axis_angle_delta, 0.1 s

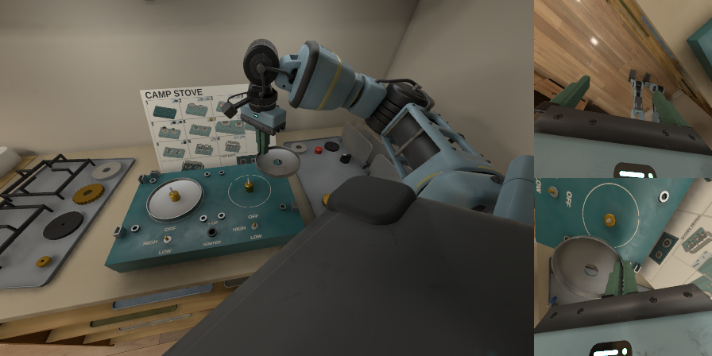R 474 -309 171, -1 1 -100, 99 11 -1, 4. L 370 329 243, 0 0 -100, 0 -100 0, 110. Base. Head -41 46. Camera 156 -52 474, 53 -45 -72, -65 -76 0

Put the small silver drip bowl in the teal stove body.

right position: 2.1 4.3 2.0; rotation: 0.42 -0.87 0.28 0.2; gripper: 0.0
left position: 0.0 0.0 0.0
base: 0.0 0.0 0.0
